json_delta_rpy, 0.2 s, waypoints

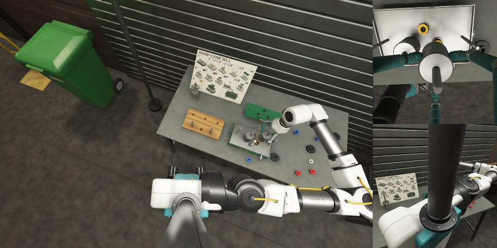R 334 -470 213, 0 0 -100, -79 -61 0, 46, tips 0 -27 198, 26 16 199, -26 16 199. Base. Camera 32 -14 1146, 36 2 -93, 3 -100 -1

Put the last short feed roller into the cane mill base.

{"arm": {"position": {"x": -4.6, "y": -6.5, "z": -42.9}, "rotation": {"roll": -0.2, "pitch": -0.1, "yaw": -0.2}, "grip": 0.18, "thumb": {"thumb_x": 0.0, "thumb_y": 40.5, "thumb_z": -16.0}, "index": {"index_x": -55.7, "index_y": -33.2, "index_z": -31.0}, "middle": {"middle_x": 54.7, "middle_y": -32.4, "middle_z": -29.4}}}
